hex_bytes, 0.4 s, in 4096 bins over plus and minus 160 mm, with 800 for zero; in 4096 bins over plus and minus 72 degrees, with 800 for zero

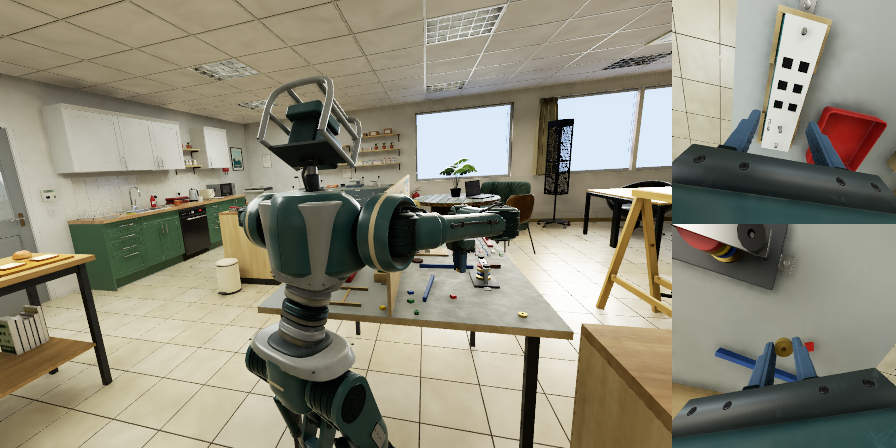R 438 400 1066, -1 100 0, 24 0 -97, 24. L -124 401 1386, 0 100 0, 96 0 -29, 64. Base. Camera 492, -1 19 98, 100 7 0

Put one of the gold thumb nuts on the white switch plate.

800800800800800800FF88008008008008008006A75027ED800
